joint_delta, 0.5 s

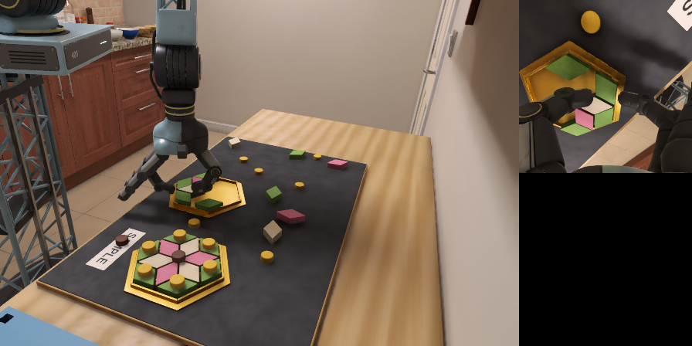R joints 17 46 -22 125 55 19 87, 475 -299 44, 0 0 -100, -99 -14 0, 34, tips 0 -30 157, 30 123 158, 0 28 160, -30 119 162. Torso joints 671. Camera 610 -1038 478, 4 89 -46, 100 -2 5

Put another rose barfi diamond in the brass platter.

R377509463423412570541501t500500500i500500500m500500500r500506495
